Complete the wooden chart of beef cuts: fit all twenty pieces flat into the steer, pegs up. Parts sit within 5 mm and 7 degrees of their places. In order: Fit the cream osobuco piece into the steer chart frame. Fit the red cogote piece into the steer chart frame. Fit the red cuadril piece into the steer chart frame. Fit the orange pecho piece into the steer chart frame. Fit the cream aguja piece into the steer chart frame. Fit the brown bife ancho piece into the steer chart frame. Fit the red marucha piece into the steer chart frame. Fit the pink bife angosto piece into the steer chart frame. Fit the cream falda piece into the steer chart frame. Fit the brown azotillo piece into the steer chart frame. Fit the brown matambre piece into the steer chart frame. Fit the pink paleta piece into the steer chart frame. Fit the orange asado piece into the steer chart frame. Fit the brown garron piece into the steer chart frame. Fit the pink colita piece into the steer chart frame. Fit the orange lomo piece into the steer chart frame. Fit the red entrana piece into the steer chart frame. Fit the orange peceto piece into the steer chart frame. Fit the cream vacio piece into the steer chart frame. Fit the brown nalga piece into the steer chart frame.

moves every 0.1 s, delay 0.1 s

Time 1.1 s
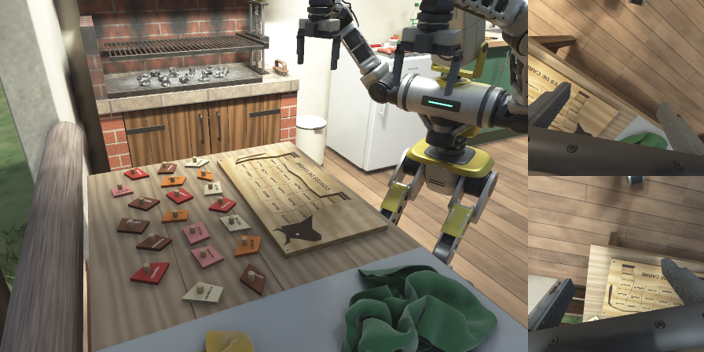C528 R540561537500600500573500431110e564532600 L591559465500600500573500432110e656530485

hold
R500498500 L500498500
R500494500e500494500 L500494500e500494500
R500488500e500487500 L500488500e501486500
R500482500e500481500 L500482500e501481500
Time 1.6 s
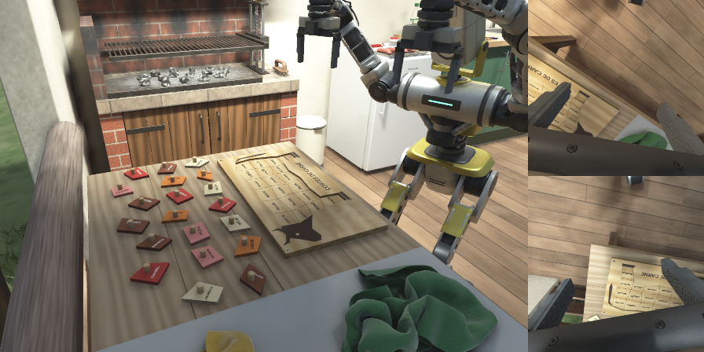C528 R540559537500600500573500431110e564531600 L591557465500600500573500432110e655530485

R500477500e500479499 L500477500e499480500
R500474500e501478498 L500474500e497480501
R500476500e501479498 L500475500e497481501
R500480500e500480500 L500480500e500481500
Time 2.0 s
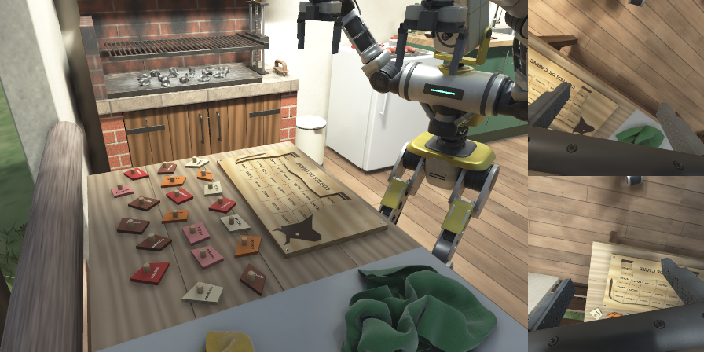C528 R540548537500600500573500431110e565522600 L591547465500600500573500432110e655521485

R500481500e499481500 L500482500e501480500
R500481500e500480500 L500480500e500480500
R500480500e500480500 L500479500e499480500
R500479500e500480500 L500480500e500480500
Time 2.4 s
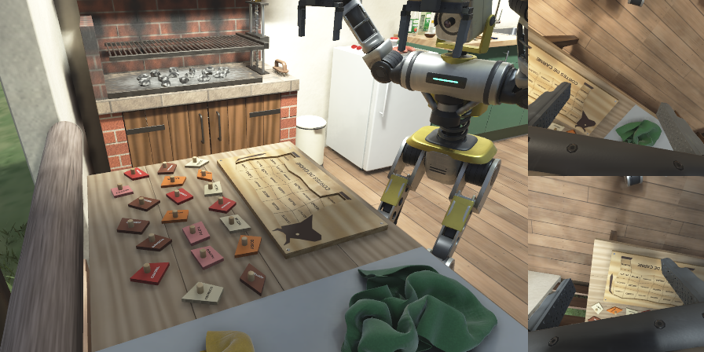C528 R540540537500600500573500431110e565513599 L591538465500600500573500432110e655513485

R500481500e500480501 L500482500e501479500
R500481500e500480500 L500480500e500480500
R500481500e500480500 L500480500e500480500
R500480500e500480500 L500481500e500480500
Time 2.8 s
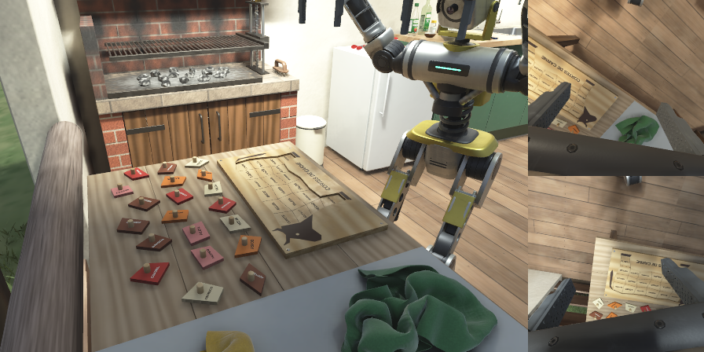C528 R541531537500600500573499431110e565504600 L591529465500600500573500432110e655504485

R500480500e500480500 L500481500e500480500
R500481500e500480500 L500480500e500480499
R500483500e499481501 L500482500e501479499
R500487500e498482503 L500487500e504478499
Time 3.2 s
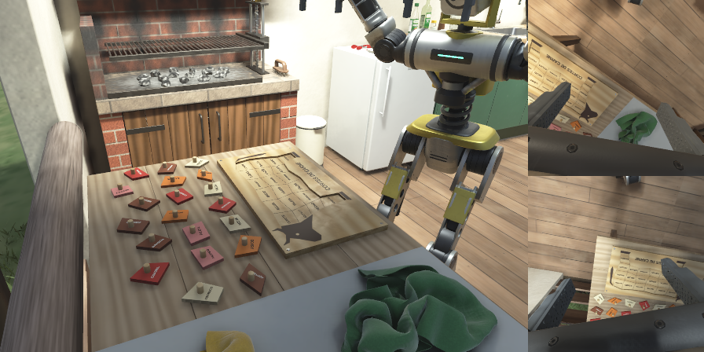C528 R541522537500600500573500431110e565495599 L591520465500600500573500432110e655495485

R500493500e499489502 L500493500e503486499
hold
hold
hold
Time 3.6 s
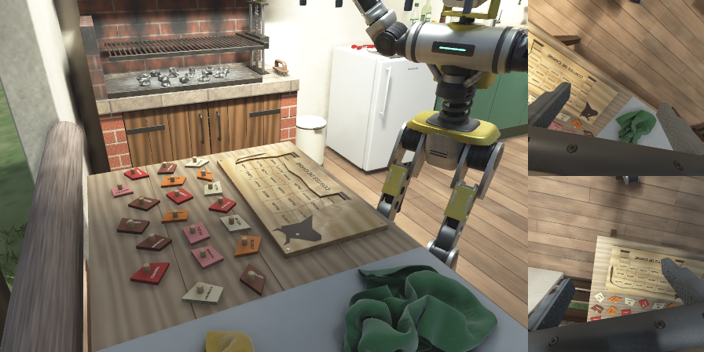C528 R540520537500600500573499431110e564490600 L591518465500600500573500432110e656489485

L500499500
R500499500
B503500501
B510500506
B521500512
